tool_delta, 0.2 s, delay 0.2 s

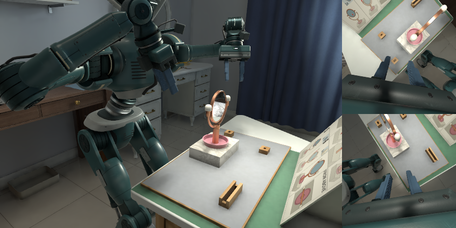R -5 151 641, 36 91 23, 54 0 -84, 36. L 243 172 900, -2 91 -42, -100 1 6, 43. Base. Camera 429, 0 34 94, 100 -1 0

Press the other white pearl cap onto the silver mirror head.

done
